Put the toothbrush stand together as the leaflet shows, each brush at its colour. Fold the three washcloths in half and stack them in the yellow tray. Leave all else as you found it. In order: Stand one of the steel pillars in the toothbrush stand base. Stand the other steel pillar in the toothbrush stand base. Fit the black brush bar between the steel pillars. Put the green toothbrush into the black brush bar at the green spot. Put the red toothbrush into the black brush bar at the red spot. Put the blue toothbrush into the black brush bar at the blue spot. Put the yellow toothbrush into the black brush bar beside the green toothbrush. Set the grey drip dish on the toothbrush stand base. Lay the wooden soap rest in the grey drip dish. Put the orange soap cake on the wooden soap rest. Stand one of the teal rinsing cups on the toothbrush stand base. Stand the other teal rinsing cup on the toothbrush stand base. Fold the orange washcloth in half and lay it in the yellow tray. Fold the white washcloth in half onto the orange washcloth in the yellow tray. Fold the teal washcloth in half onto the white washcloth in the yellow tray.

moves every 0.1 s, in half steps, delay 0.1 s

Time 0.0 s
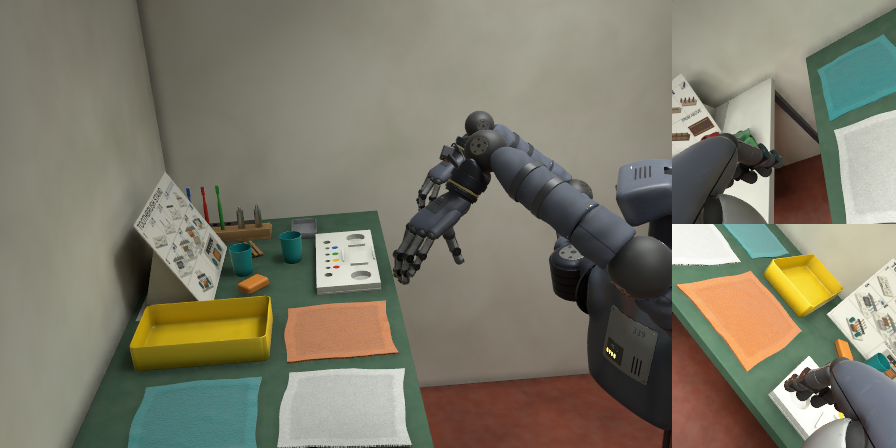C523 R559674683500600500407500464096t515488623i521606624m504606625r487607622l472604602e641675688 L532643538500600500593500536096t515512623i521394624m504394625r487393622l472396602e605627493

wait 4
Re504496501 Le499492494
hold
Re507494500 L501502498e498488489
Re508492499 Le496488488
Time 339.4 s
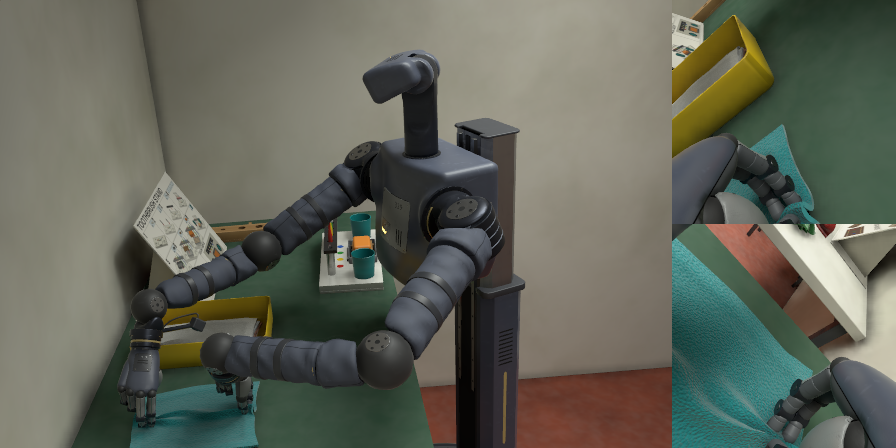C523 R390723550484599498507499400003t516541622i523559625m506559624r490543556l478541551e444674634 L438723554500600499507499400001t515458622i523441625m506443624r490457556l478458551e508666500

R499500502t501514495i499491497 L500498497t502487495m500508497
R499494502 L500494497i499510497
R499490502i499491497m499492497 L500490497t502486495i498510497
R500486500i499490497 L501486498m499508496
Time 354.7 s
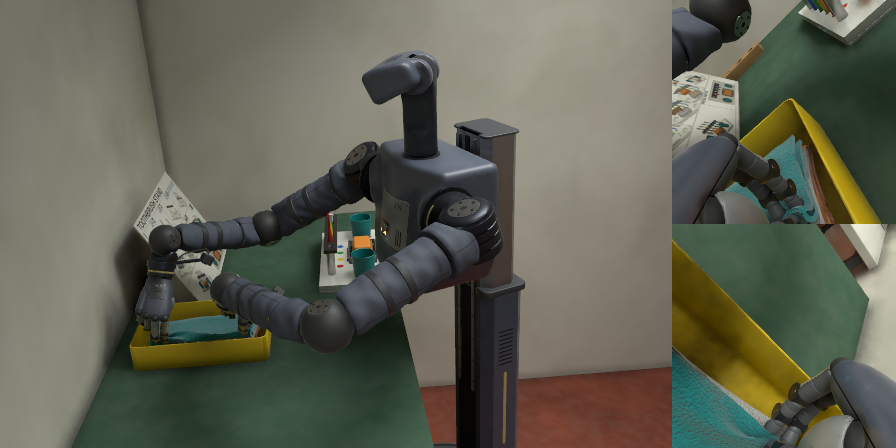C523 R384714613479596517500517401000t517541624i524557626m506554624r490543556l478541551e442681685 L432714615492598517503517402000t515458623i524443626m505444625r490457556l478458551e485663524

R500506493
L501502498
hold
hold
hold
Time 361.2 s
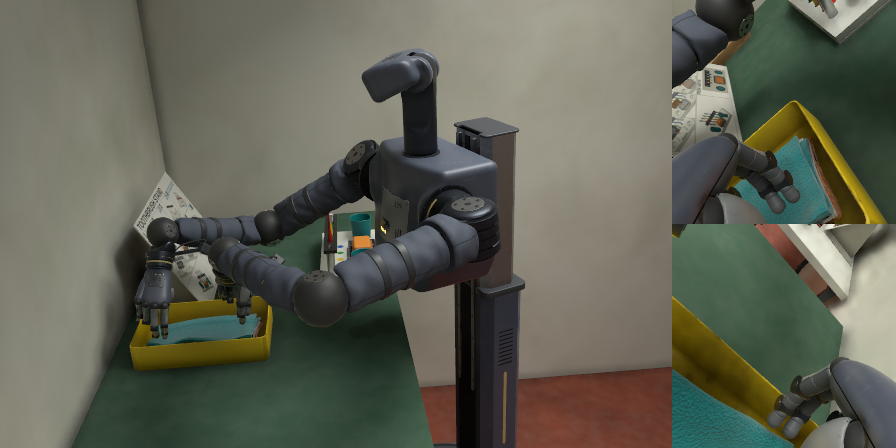C523 R385707610484599499504500400019t515530624i524564625m506564625r490540566l479540559e443681687 L433700607493600499504500400020t515470624i524435625m506436625r490459566l479461560e483647521

R503456475500500510500
R500472486
hold
hold
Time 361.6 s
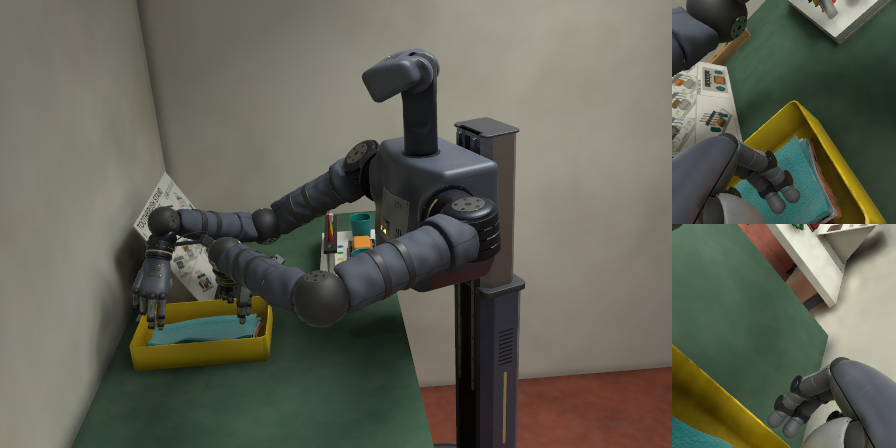C523 R386699606479598500504500400019t515530624i524564625m506564625r490540566l479540559e441679685 L434699607493600499504500400020t515470624i524435625m506436625r490459566l479461560e483647521

hold
hold
R503496500 L501496498
R502490501 L501488498e498484499
R500478500e498480503 L500478500e498476499
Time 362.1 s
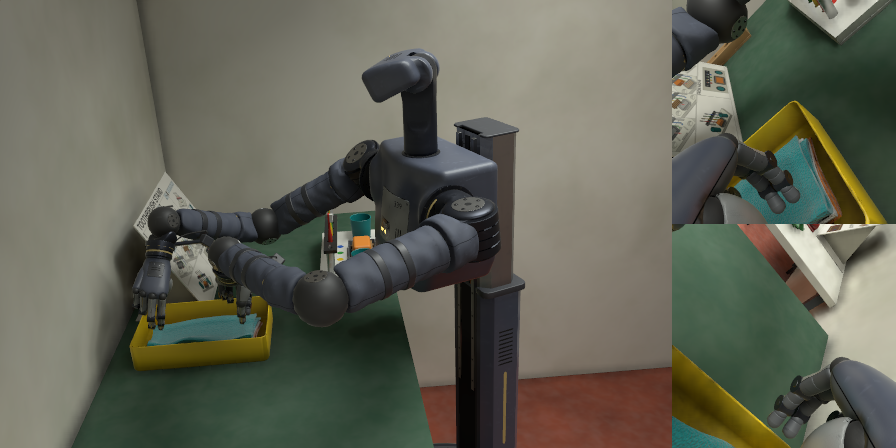C523 R386699606479598499504500400019t515530624i524564625m506564625r490540566l479540559e441679685 L434699607493600499504500400020t515470624i524435625m506436625r490459566l479461560e484647521

R500466500e499464502 L500468500e500468500
R500456500e500456500 L502458501e500460500
R502450501e498456499 L503450500e500456500
R500452500e498456499 L500452500e500456500
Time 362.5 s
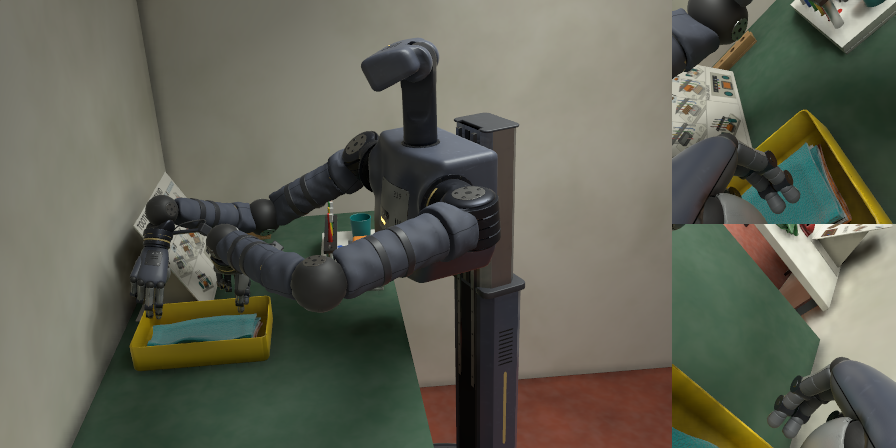C523 R386691606479598499504500400019t515530624i524564625m506564625r490540566l479540559e441673685 L434691607493600499504500400020t515470624i524435625m506436625r490459566l479461560e483640521

R500456500e500458500 L500456500e500458500
R500460500e500458500 L500458500e500458500
R500458500e500458500 L500458500e500458500
R500460500e502460501 L500462500e500460500
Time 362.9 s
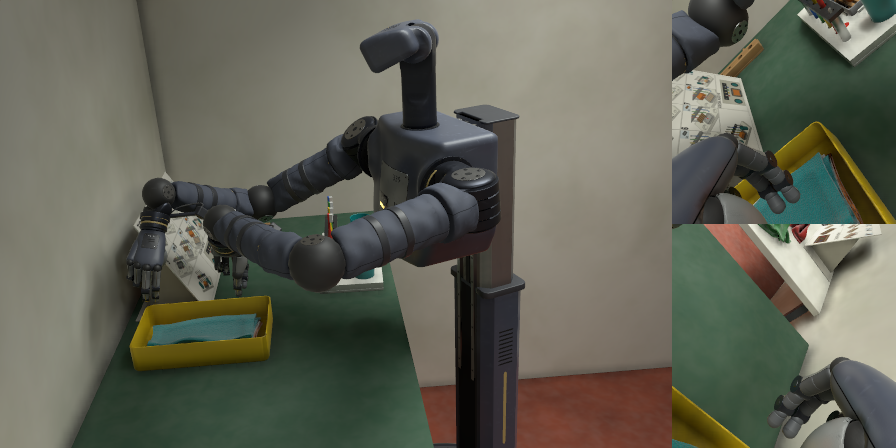C523 R386680606479598499504500400019t515530624i524564625m506564625r490540566l479540559e440661685 L434680607493600499504500400020t515470624i524435625m506436625r490459566l479461560e483628521

R501460498e500460500 L500460500e500460500
R501462498e502460501 L500462500e500462500
R500458500e500458500 L500456500e500458500
R500456500e500458500 L502456501e500456500
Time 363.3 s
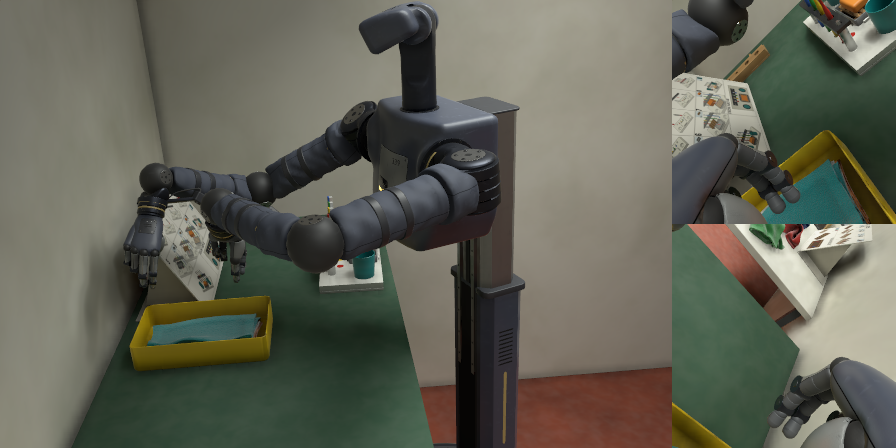C523 R386671606479598499504500400019t515530624i524564625m506564625r490540566l479540559e440652685 L433671607493600499504500400020t515470624i524435625m506436625r490459566l479461560e483619521

R500458500e500458500 L502458501e500458500
R500460500e502460501 L500462500e500460500
R500460500e502460501 L500460500e500460500
R500458500e502458501 L500458500e500458500
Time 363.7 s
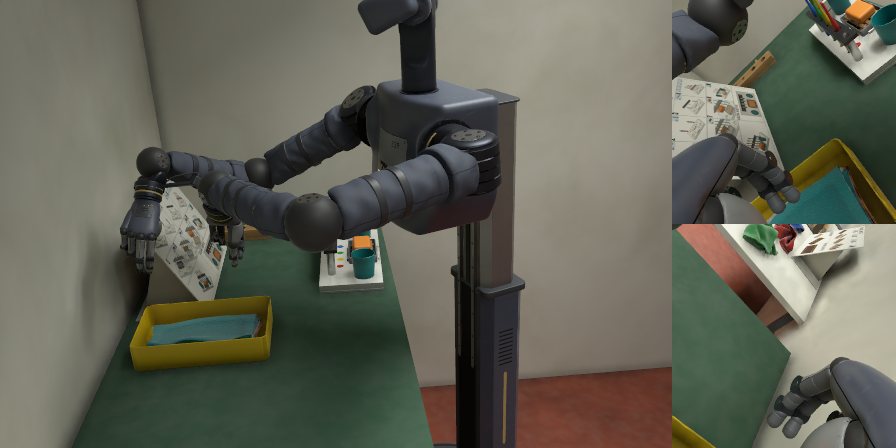C523 R386663606479598499504500400019t515530624i524564625m506564625r490540566l479540559e440645685 L434663607493600499504500400020t515470624i524435625m506436625r490459566l479461560e483612521

R502458501e502458501 L500456500e500456500
R502460501e502458501 L501460498e500458500
R500466500e502460501 L501466498e500462500
R500476500e502470501 L500478500e500472500
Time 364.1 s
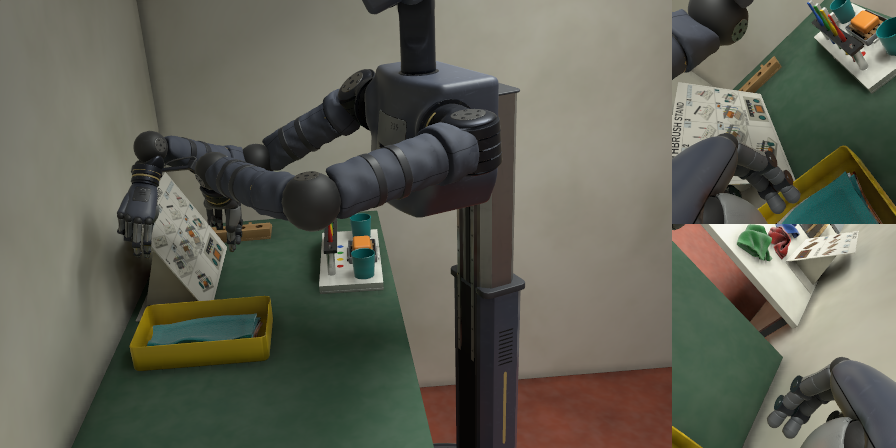C523 R386654606479598499504500400019t515530624i524564625m506564625r490540566l479540559e441636685 L434654607493600499504500400020t515470624i524435625m506436625r490459566l479461560e483603521

R500490500e502486501 L500490500
hold
hold
hold
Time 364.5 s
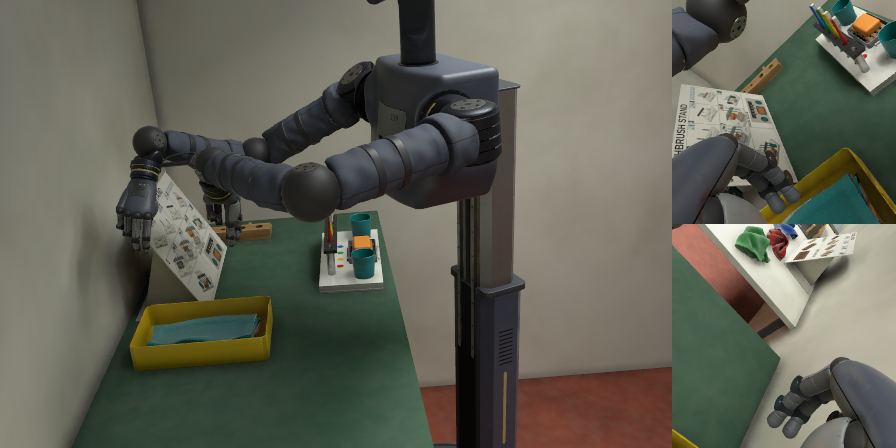C523 R386652606479598499504500400019t515530624i524564625m506564625r490540566l479540559e441632685 L434652607493600499504500400020t515470624i524435625m506436625r490459566l479461560e483599521

hold
R531502505500504500500t500498500i500503500m500502500 L525504469500492500500t500503500i500498500m500497500
R557508509498510499500t500489500i500511500m500511500 L547510438500482500500t500512500i500489500m500489500
R571510511500512497500t500481500i500519500m500519500 L557512423502480501500t500520500i500481500m500481500
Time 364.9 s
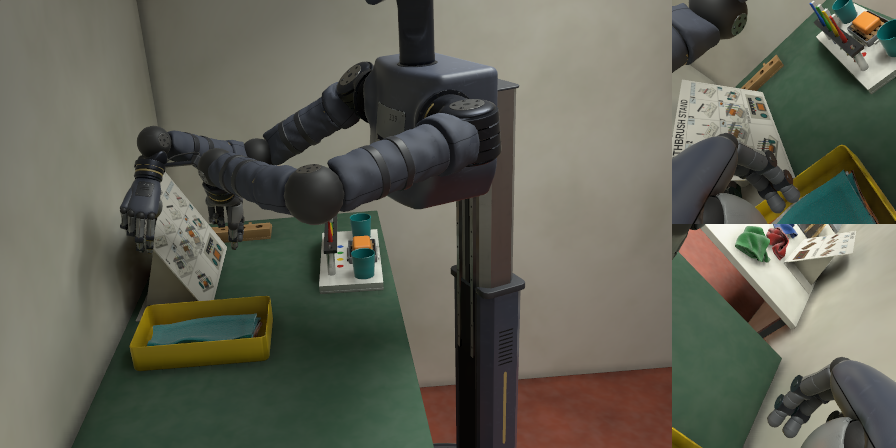C523 R389653607479598500502500400022t515528624i524566625m506565625r490540566l479540559e442633687 L437653603493600499508499400023t515472624i524434625m506434625r490459566l479461560e485599518

R571508511501512498500t500476500i500524500m500524500 L560512422502480501500t500525500i500476500m500476500e566488424
R568508511500512497500t500475500i500525500m500525500 L559514424500480500500t500526500i500475500m500475500e569486431
R566510515500512497500t501478499i500520499m500524500 L555512426498480499500t500523499i500478499m500477500e575494436
R566512515500512497500t500484498 L552514427498480499500e583502439
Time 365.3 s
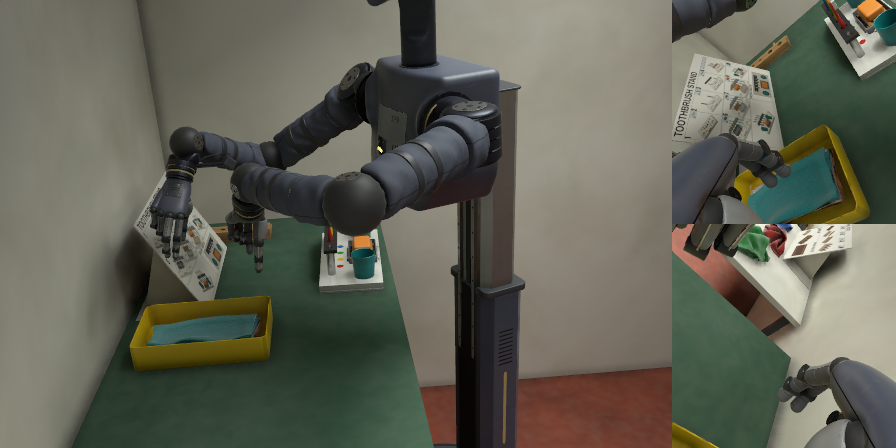C523 R406655610481598502491500400088t515496624i524599626m506599626r490540566l479540559e449638698 L451656584493600498525500403090t515506624i524400625m507401626r490459566l479461560e504597498

R567512513500510497500i500506499 L555514426500480500500i500494499e585496445
R568512511500510497500i500504499 L558514426500480500500e589496451
R568510511501512496500t500499500 L556512425500480500500
R567510513501512496500 L553514425498480499500
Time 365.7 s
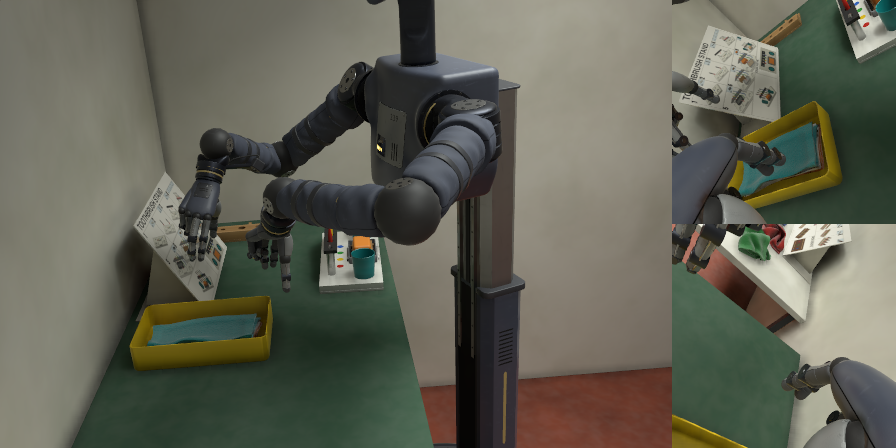C523 R419658613483598502484499401096t515488623i524605624m506606625r490540566l479540559e454640703 L461659570492600497538501408096t515512623i524394624m507394625r490459566l479461560e519597489

R565510512500512497500 L553516425498480499500
R567510513500510497500 L555514426500480500500
R567510513500510497500 L555512426500480500500
R567510513501512498500 L555514426500482500500
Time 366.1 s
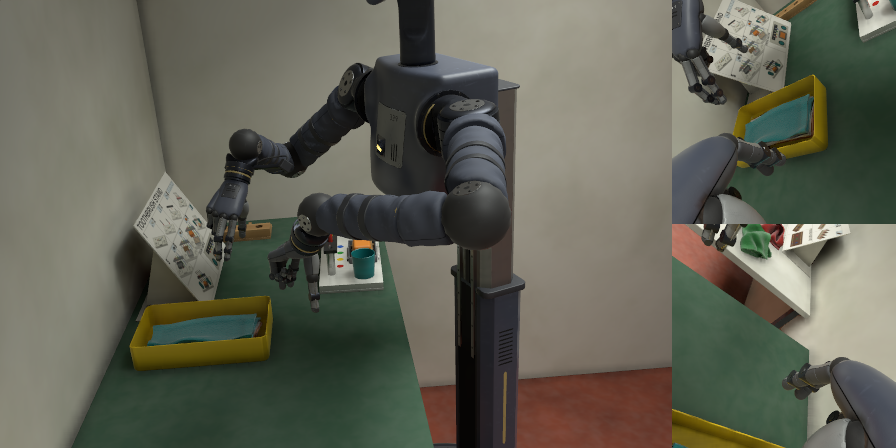C523 R434660616485599503476499403096t515488623i524606624m506606625r490540566l479540559e460643708 L473662554493600496552501415096t515512623i524394624m507394625r490459566l479461560e542597482

R562510512501512498500 L551514431500482500500
R539506508 L533508457498488499500
hold
R497502500 L497500500
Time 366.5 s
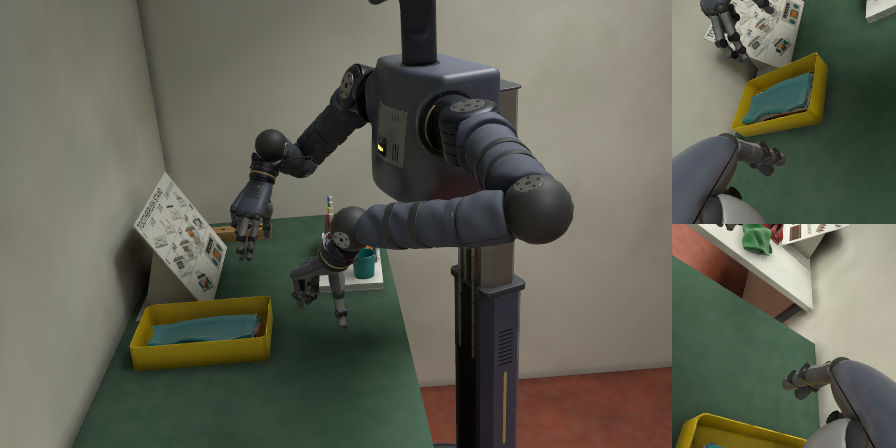C523 R445661618486599504469500405096t515488623i524606624m506606625r490540566l479540559e466645712 L483664542493600495561500421096t515512623i524394624m507394625r490459566l479461560e562596482

hold
L498500499
hold
hold
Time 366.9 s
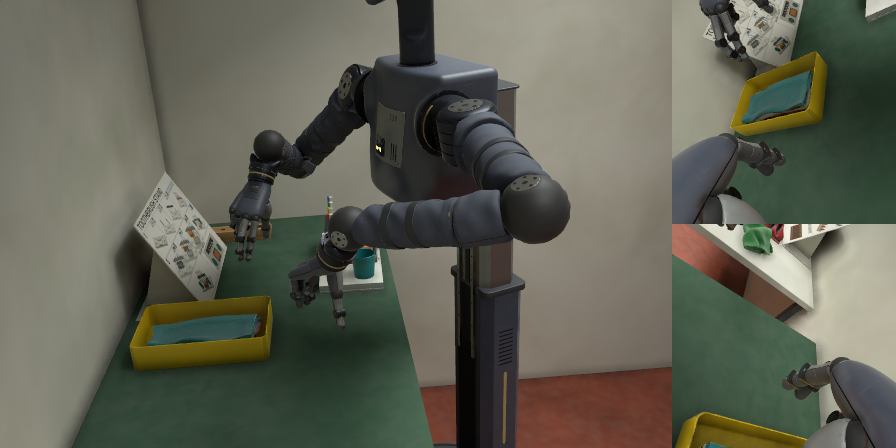C523 R444662618486599505469500405096t515488623i524606624m506606625r490540566l479540559e466645712 L482664542493600495561500420096t515512623i524394624m507394625r490459566l479461560e562596482

R501498498
hold
hold
hold
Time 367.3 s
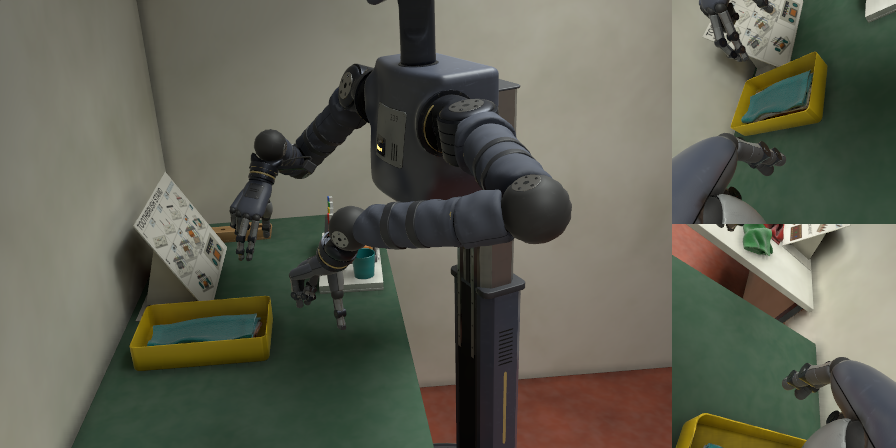C523 R444662617486599504469500405096t515488623i524606624m506606625r490540566l479540559e465645711 L482664542493600495561500420096t515512623i524394624m507394625r490459566l479461560e562596482

hold
hold
hold
hold
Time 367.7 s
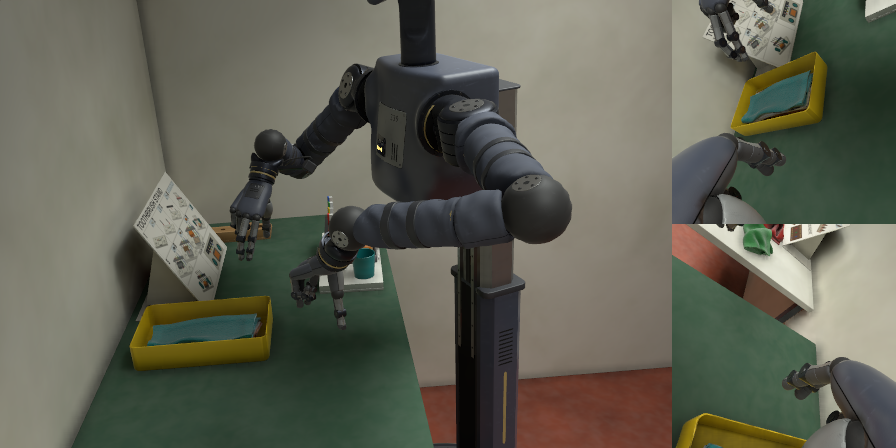C523 R444661617486599504469500405096t515488623i524606624m506606625r490540566l479540559e465645711 L482664542493600495561500420096t515512623i524394624m507394625r490459566l479461560e562596482

hold
hold
hold
hold
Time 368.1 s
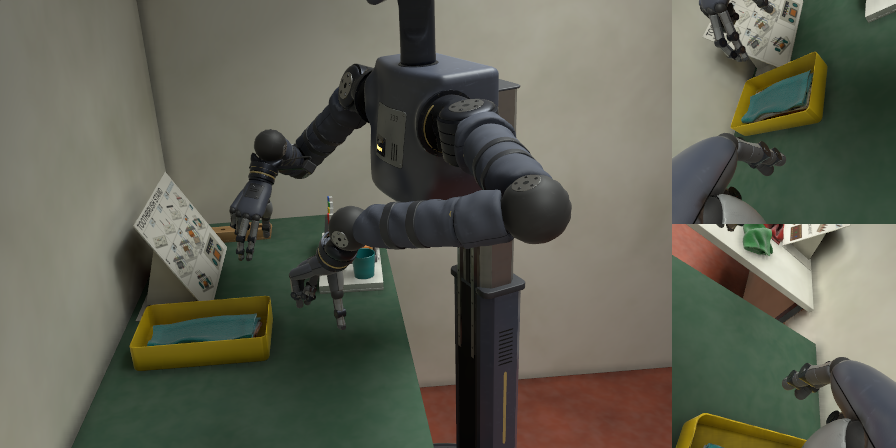C523 R444661617486599504469500405096t515488623i524606624m506606625r490540566l479540559e465645711 L482664542493600495561500420096t515512623i524394624m507394625r490459566l479461560e562596482

hold
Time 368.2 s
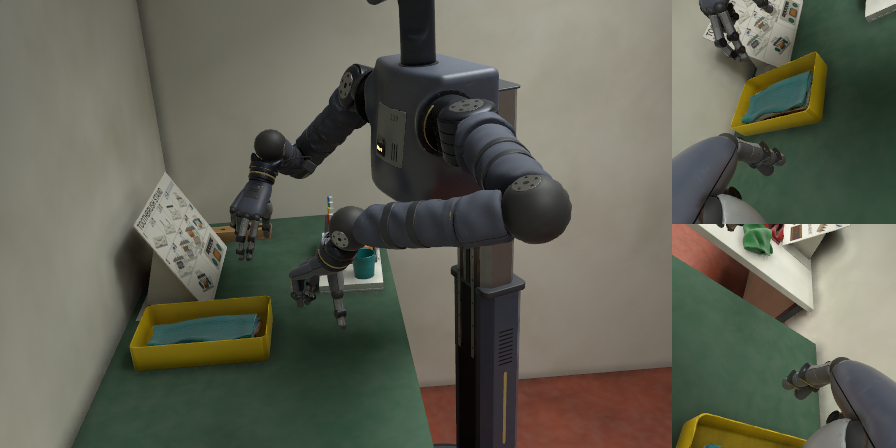C523 R444661617486599505469500405096t515488623i524606624m506606625r490540566l479540559e465645711 L482664542493600495561500420096t515512623i524394624m507394625r490459566l479461560e562596482

hold
hold
hold
hold
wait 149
done
